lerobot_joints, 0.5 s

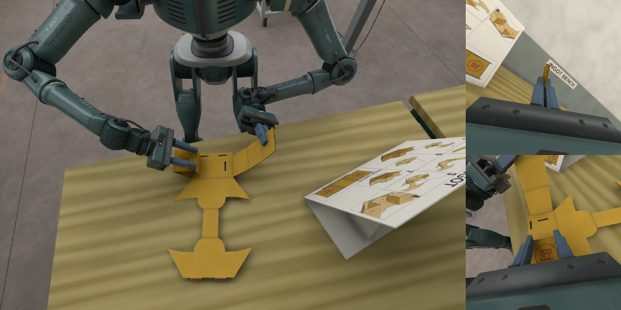R joints 59 49 -82 105 -73 41 -54, 418 -49 879, 1 79 -61, 100 -1 0, 40. L joints 22 41 -82 119 -79 -90 126, 408 161 944, 95 14 28, 0 -90 45, 2. Torso joints 397. Base. Camera 723 74 1469, -46 -1 -89, 2 100 -2
{"right_j1.pos": 59.1, "right_j2.pos": 48.9, "right_j3.pos": -81.6, "right_j4.pos": 105.2, "right_j5.pos": -72.9, "right_j6.pos": 41.1, "right_j7.pos": -54.2, "right_grip.pos": 36, "left_j1.pos": 22.0, "left_j2.pos": 41.2, "left_j3.pos": -81.7, "left_j4.pos": 119.2, "left_j5.pos": -79.0, "left_j6.pos": -89.8, "left_j7.pos": 126.2, "left_grip.pos": 2, "t1.pos": 397.0, "forward.pos": 0.0, "left.pos": 0.0, "turn_left.pos": 0.0}

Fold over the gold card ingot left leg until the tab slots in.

{"right_j1.pos": 58.9, "right_j2.pos": 48.5, "right_j3.pos": -81.9, "right_j4.pos": 104.6, "right_j5.pos": -73.2, "right_j6.pos": 41.1, "right_j7.pos": -54.5, "right_grip.pos": 36, "left_j1.pos": 27.6, "left_j2.pos": 38.0, "left_j3.pos": -87.4, "left_j4.pos": 118.7, "left_j5.pos": -79.4, "left_j6.pos": -84.4, "left_j7.pos": 90.5, "left_grip.pos": 3, "t1.pos": 397.9, "forward.pos": -0.1, "left.pos": -0.2, "turn_left.pos": 0.0}
